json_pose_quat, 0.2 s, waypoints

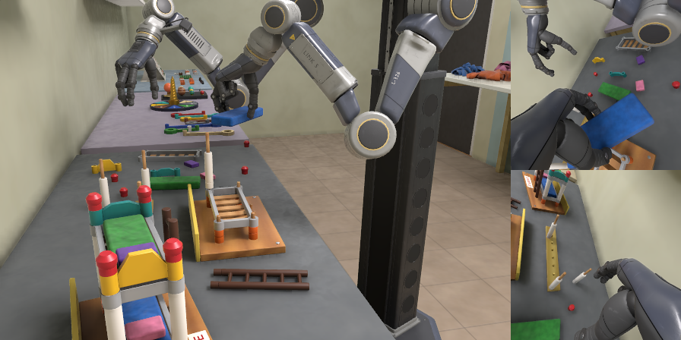R 523 -302 252, 0 1 -100, 87 49 0, 87, tips 15 -4 124, 24 98 125, 6 98 125, -10 41 66, -21 39 60. L 375 -96 231, 0 -1 -100, -46 89 -1, 51, tips 15 -14 124, 24 -80 126, 6 -80 125, -10 -42 56, -22 -41 51. Base. Camera 929 761 426, -55 -78 -32, -82 58 -1
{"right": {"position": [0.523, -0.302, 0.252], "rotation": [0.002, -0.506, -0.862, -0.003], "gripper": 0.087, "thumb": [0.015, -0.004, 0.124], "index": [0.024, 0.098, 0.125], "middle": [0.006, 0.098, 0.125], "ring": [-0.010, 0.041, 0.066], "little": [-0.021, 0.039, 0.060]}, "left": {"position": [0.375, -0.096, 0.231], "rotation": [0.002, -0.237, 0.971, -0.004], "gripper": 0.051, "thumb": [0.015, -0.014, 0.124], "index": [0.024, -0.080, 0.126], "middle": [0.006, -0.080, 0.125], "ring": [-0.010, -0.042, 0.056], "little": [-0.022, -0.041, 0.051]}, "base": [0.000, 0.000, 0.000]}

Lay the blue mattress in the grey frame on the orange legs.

{"left": {"position": [0.398, -0.070, 0.256], "rotation": [0.001, -0.317, 0.949, -0.003], "gripper": 0.036, "thumb": [0.015, -0.025, 0.123], "index": [0.023, -0.073, 0.125], "middle": [0.006, -0.073, 0.124], "little": [-0.021, -0.041, 0.051]}}
